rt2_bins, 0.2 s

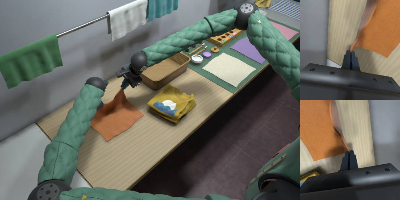R 913 12 135, 42 17 -89, 91 0 42, 2. L 913 228 135, 42 0 -91, -91 0 -42, 3. Base. Camera 144 620 1027, 48 -51 -71, -71 -70 2

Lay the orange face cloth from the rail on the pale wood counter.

0 117 127 122 128 119 128 255 117 128 122 128 119 128 255 128 128 128
